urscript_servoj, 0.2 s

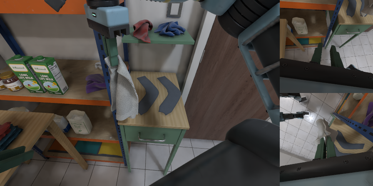R joints 138 25 -90 88 -63 103 -36, 453 -104 1247, 0 0 -100, 98 22 0, 5. L joints 132 73 -116 143 66 -41 35, 401 179 1068, 51 -53 -68, -72 -69 -1, 22. Torso joints 471. Base. Head -26 41. Camera 146 -38 1398, 68 -33 -66, -43 -90 0
servoj([2.4149, 0.4315, -1.5649, 1.5340, -1.0916, 1.8042, -0.6329]) # right
rq_move(244) # right
servoj([2.3014, 1.2759, -2.0295, 2.5033, 1.1479, -0.7109, 0.6152]) # left
rq_move(204) # left
set_torso([0.471])
set_base([0.000, 0.000, 0.0000])
set_head([-0.4500, 0.7214])

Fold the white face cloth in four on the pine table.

servoj([2.4147, 0.4285, -1.5648, 1.5315, -1.0917, 1.8054, -0.6364]) # right
rq_move(255) # right
servoj([2.3013, 1.2783, -2.0303, 2.5025, 1.1499, -0.7095, 0.6112]) # left
set_base([0.003, 0.006, 0.0411])
